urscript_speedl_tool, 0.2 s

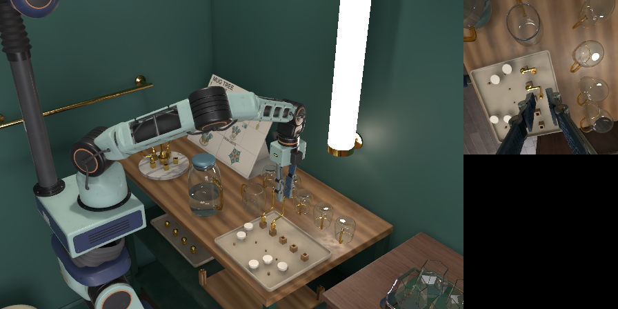R 150 942 1364, -4 100 -2, 80 5 60, 24. Base. Camera 1894, -1 51 86, 100 2 0

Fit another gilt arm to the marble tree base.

speedl(in_tool([-0.002, 0.004, 0.054, -0.02, 0.00, -0.02]), a=5)
rq_move(211)
set_base([0.000, 0.000, 0.00])
